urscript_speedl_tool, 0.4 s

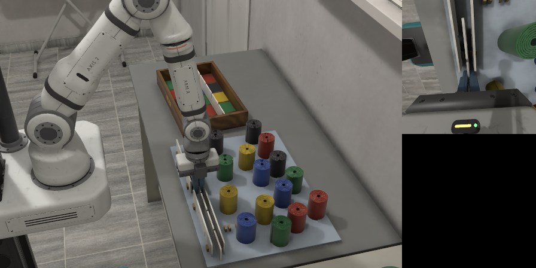R -19 982 1048, 1 100 0, 97 -1 24, 3. Base. Camera 1804, -1 60 80, 100 1 0

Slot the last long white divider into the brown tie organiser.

speedl(in_tool([0.000, 0.000, -0.097, 0.00, 0.00, 0.00]), a=5)
rq_move(254)
set_base([0.000, 0.000, 0.000])
